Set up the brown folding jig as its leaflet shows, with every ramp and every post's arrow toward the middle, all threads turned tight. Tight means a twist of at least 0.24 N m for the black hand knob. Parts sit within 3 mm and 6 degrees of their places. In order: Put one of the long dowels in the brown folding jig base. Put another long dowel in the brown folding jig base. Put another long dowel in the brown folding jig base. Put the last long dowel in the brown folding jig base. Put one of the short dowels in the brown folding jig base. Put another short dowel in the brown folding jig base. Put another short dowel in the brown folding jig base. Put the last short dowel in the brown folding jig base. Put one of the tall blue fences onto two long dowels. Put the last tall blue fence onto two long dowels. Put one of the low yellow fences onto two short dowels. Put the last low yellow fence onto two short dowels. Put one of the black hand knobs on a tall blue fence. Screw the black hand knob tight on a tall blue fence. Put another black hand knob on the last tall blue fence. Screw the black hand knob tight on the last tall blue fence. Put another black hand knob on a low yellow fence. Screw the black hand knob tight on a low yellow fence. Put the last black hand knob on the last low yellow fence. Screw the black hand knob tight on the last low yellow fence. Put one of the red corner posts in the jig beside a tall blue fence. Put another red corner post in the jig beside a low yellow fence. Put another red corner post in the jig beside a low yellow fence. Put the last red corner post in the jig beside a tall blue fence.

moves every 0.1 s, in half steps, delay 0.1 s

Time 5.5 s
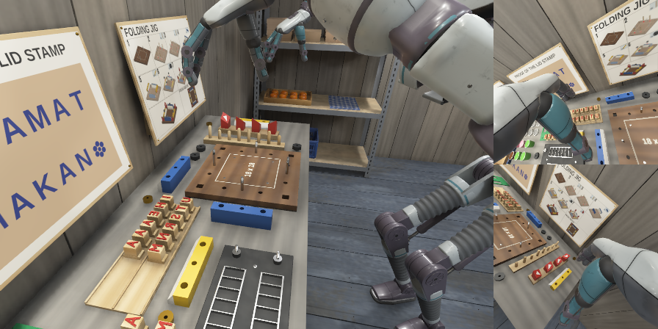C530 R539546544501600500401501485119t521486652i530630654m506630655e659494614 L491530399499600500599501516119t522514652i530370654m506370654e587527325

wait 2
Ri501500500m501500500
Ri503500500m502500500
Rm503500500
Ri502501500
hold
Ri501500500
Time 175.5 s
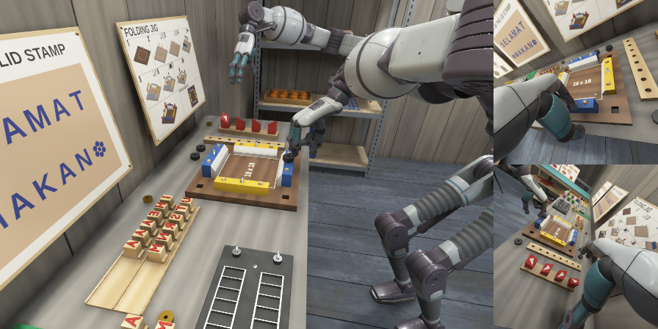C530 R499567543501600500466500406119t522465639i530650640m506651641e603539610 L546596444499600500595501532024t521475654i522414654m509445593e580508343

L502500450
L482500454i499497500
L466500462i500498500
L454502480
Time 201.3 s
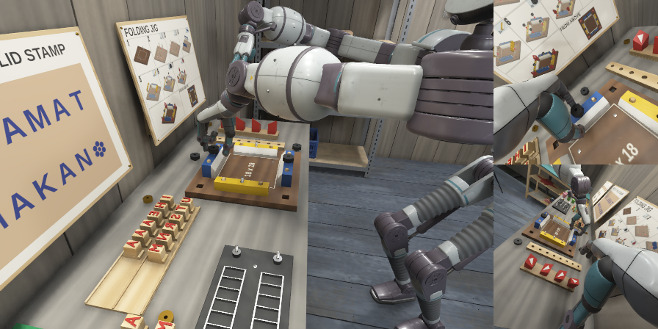C530 R498567543501600500466500406119t522465639i530650640m506651641e603540610 L478596446500600500590500456029t522474653i521404655m509446593e574525346

L538502510i501506499
L540500496i501508499
L544500482i501509499
L534500468i500509499e524492460
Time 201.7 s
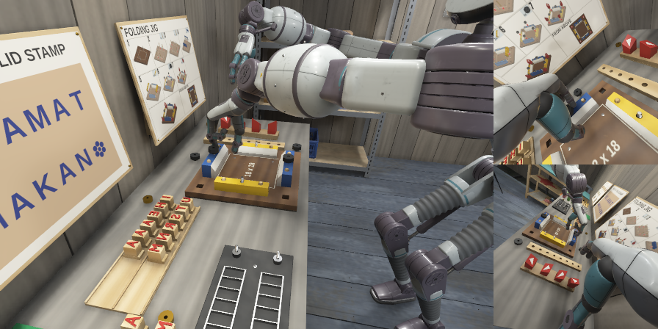C530 R499567543501600500466500406119t522465639i530650640m506651641e603540611 L485596449500600500589500455028t522474653i522405655m509446593e575524344

L516500454e524494462
L496500454i500499500e516500472
L474502460i500497501e508506486
L460502478
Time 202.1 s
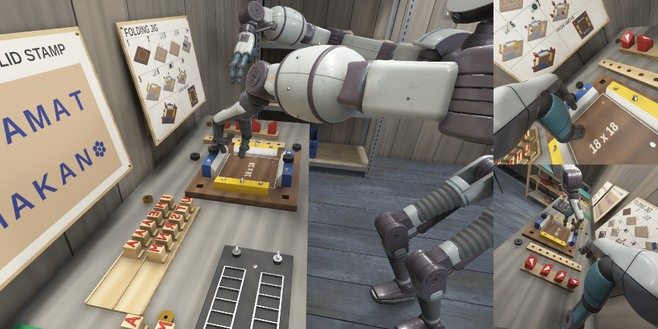C530 R499567543501600500466500406119t522465639i530650640m506651641e603540610 L489596440500600500590500456024t522474653i522413654m509446593e580523336

L456500500
L462500518
L470500530i499496500
L480502538i499495500
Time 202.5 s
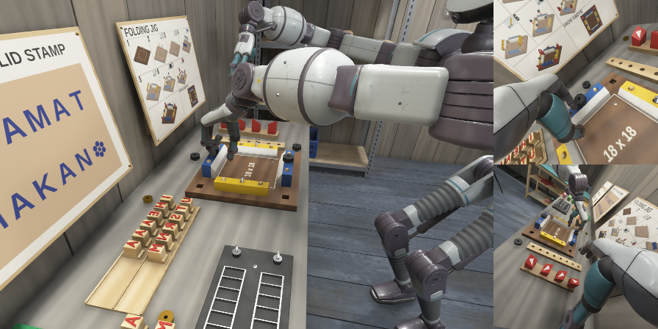C530 R499567543501600500466500406119t522465639i530650640m506651641e603540610 L480596438500600500590500456024t522474653i522414655m509446593e577525340

L494500546i499495500e484498530
L510500544e490490522
L524498536
L534500524i501504500
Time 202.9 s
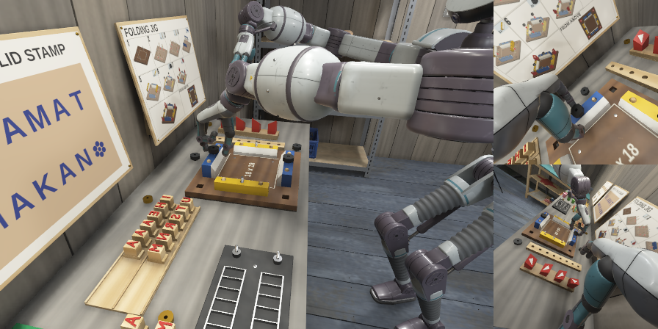C530 R498567543501600500466500406119t522465639i530650640m506651641e603540610 L478596446500600500590500456028t522474653i521405655m509446593e574525346

L538498510i501506500
L542500496i501507499
L544500482i501508499e518490468
L534500468i500508499e524492464
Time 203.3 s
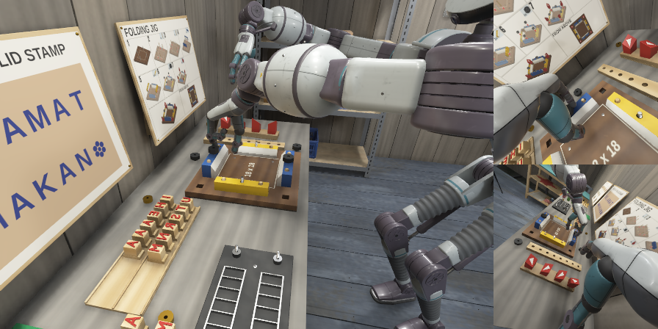C530 R499567543501600500466500406119t522465639i530650640m506651641e603540610 L485596449500600500590500455028t522474653i522405655m509446593e575524344

L516500454e524498462
L496502454i500499500e518504470
L474500460e508506486
L460502478e496506504
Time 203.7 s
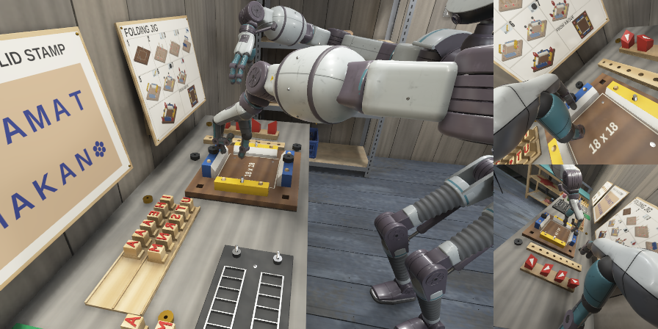C530 R499567543501600500466500406119t522465639i530650640m506651641e603540610 L489596440500600500590500456025t522474653i522412654m509446593e580523336

L456502500
L460502518
L468500530i499496501
L482502528i499495501
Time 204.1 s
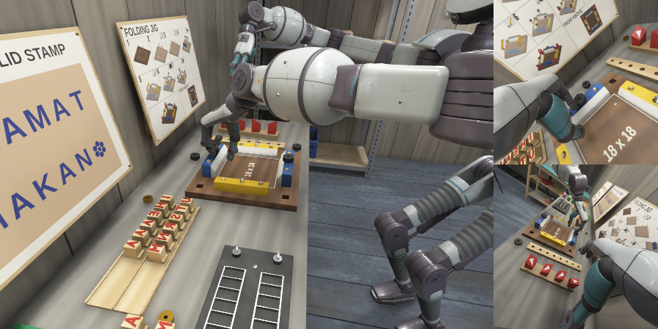C530 R499567543501600500466500406119t522465639i530650640m506651641e603540610 L480596438500600500590500456024t522474653i523414654m509446593e577525340

L496500522i499495501
L502500512
hold
Li500502500
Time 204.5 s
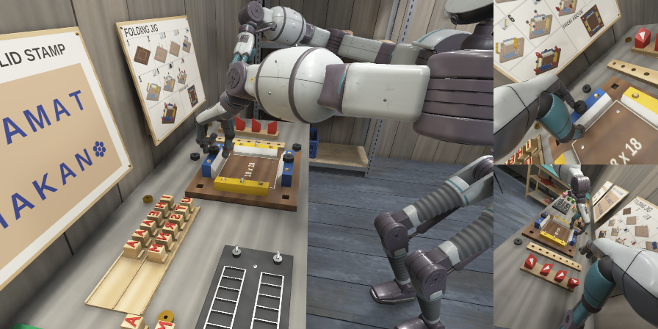C530 R499567543501600500466500406119t522465639i530650640m506651641e603540610 L477596442500600500590500456027t522474653i521406655m509446593e575526343

hold
L504500516i501504499
L506500532
L514500538i501505499e492492518
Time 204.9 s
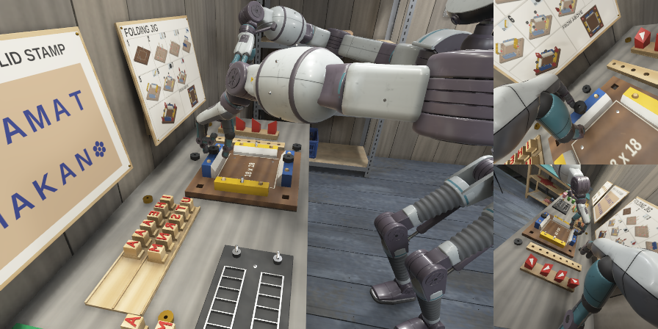C530 R499567543501600500466500406119t522465639i530650640m506651641e603540610 L477596442500600500590500456028t522474653i521406655m509446593e575526344

L526500532i501507499e498488508
L536498520i501508500e504492496
L542502506i501509499e510492484
L542500490i501510499
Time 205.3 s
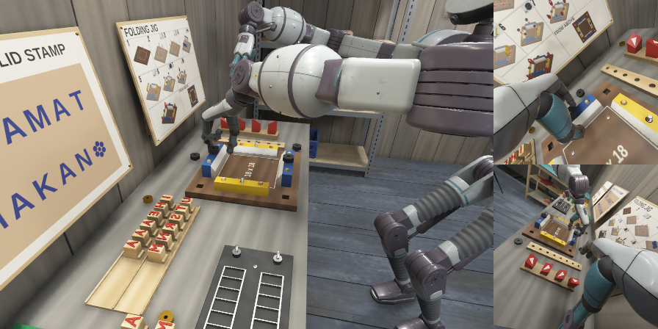C530 R499567544501600500466500406119t522465639i530650640m506651641e603540611 L482596449500600500590500456028t522474653i522405655m509446593e574524346

L542504476
L528498464i500505500
L510500454i500498500
L488500456i499495500e514502476
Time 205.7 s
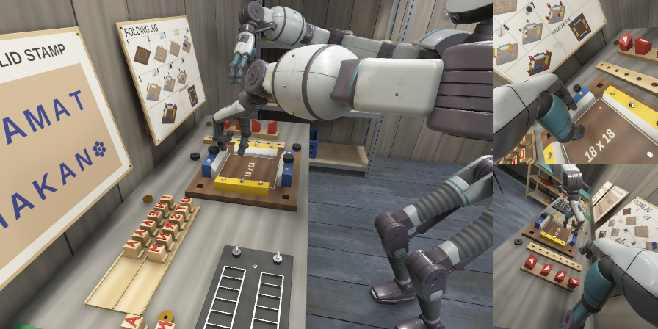C530 R499567543501600500466500406119t522465639i530650640m506651641e603540610 L489596445499600500590500456023t522474653i523415654m509446593e578523339

L470502462e506502490
L460500484e494506508
L456502506e480508528
L462500524e478506534
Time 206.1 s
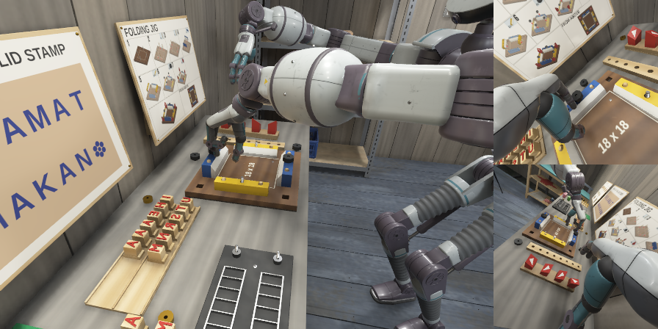C530 R499567543501600500466500406119t522465639i530650640m506651641e603540610 L484596437500600500590500456026t522474653i522410654m509446593e579524337

L472502534i500496501e476504538
L486502540e482500532
L500502546i500497501e484502528
L514500542e490496520
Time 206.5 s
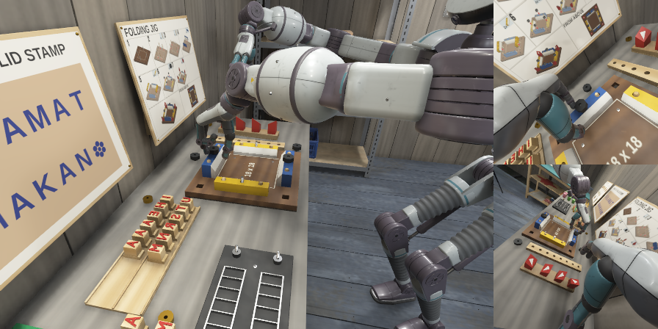C530 R498567543501600500466500406119t522465639i530650640m506651641e603540610 L477596442500600500590500456027t522474653i522407655m509446593e575525344

L528502532i501503500e498494506
L534498518i501505500e506488494
L540504504i501507499
L540498490i500508499
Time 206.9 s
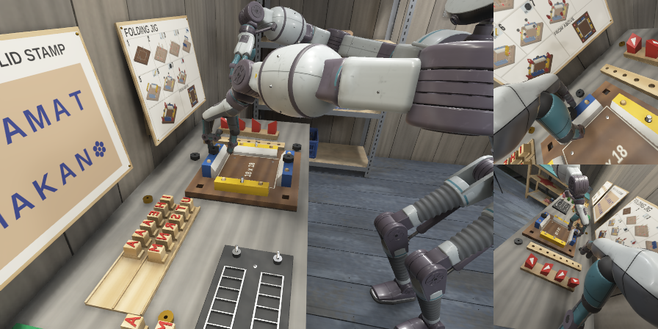C530 R499567544501600500465500406119t522465639i530650640m506651641e603540611 L482596449500600500590500456029t522474653i522404655m509446593e574524346

L542500478
L528500464i500506499
L510500452i500502500e524500462
L490502454i500498500e516502474
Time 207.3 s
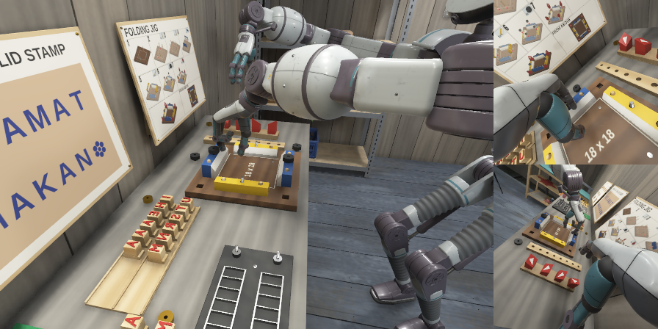C530 R499567543501600500466500406119t522465639i530650640m506651641e603540610 L489596445499600500590500456025t522474653i522412654m509446593e578523339

L470502460e506502488
L456502478
L448500496
L452500516
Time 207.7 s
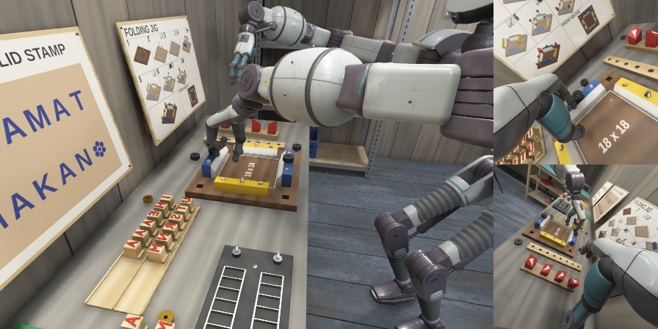C530 R499567543501600500466500406119t522465639i530650640m506651641e603540610 L484596437500600500590500456026t522474653i522411654m509446593e579524337

L462500532
L486500542e482496534
L510500544e490486524
L524498536
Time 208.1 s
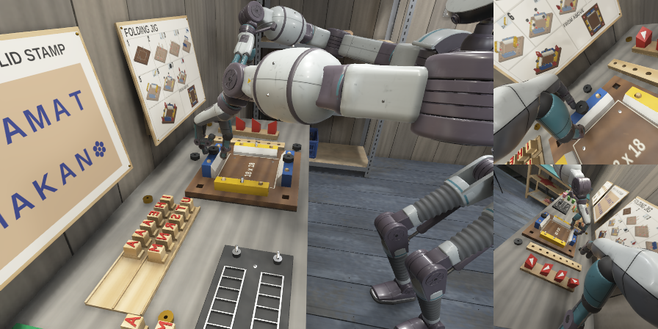C530 R498567543501600500466500406119t522465639i530650640m506651641e603540610 L476596442501600500590499455026t522474653i522410654m509446593e574526345

L532500530
L536500518
L538500506i501508500
L542500490i501509499
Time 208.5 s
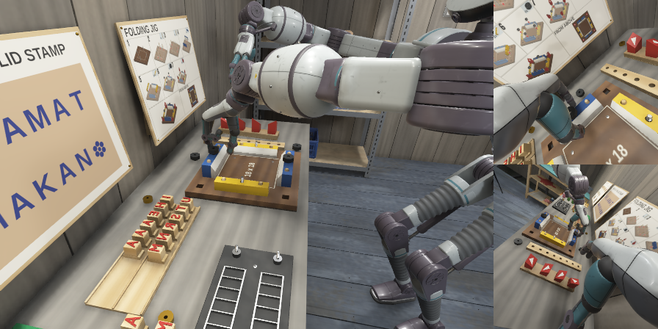C530 R498567543501600500466500406119t522465639i530650640m506651641e603539610 L482596449500600500590500456029t522474653i522404655m509446593e574523346

Re498500500 L544500478i500509499e522490466
L530500462i500507499e524492462
Re498502500 L510500452i500501500e522500460
L488500452i500497500e516502474
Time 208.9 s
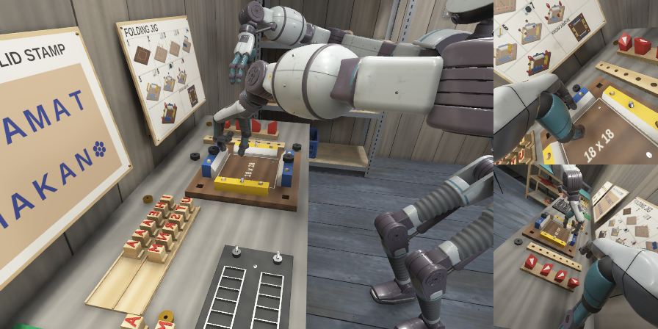C530 R499567543501600500466500406119t522465639i530650640m506651641e604539610 L490596445499600500590500456024t522474653i522413654m509446593e578522340

L470504458e506508488
L454500478e494510506
L450502494e484510522
L452500516e474508538
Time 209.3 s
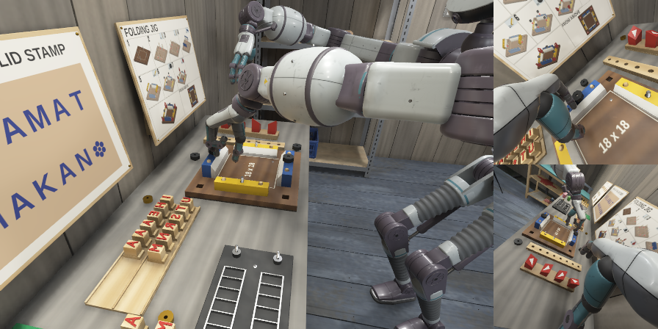C530 R499567543501600500466500406119t522465639i530650640m506651641e603539610 L484596437500600500590500456026t522474653i522410654m509446593e579524337

L460498534e474506542
L486504542e480504534
L510498542e488492524
L526498536e494490514
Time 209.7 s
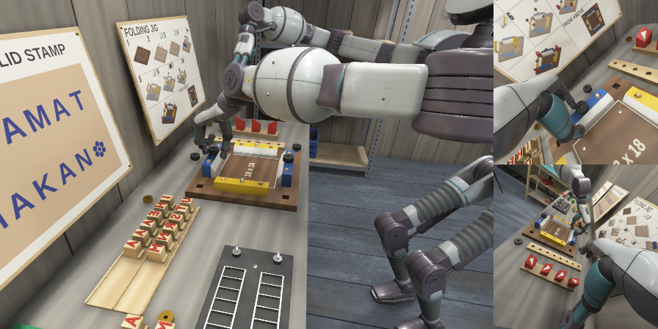C530 R498567543501600500466500406119t522465639i530650640m506651641e603540610 L476596442501600500590499455026t522474653i522410654m509446593e574525345

L532498530i500502500e500490504
L534500520i501506500e504490496
L538500508i501509500
L542500490i501510500
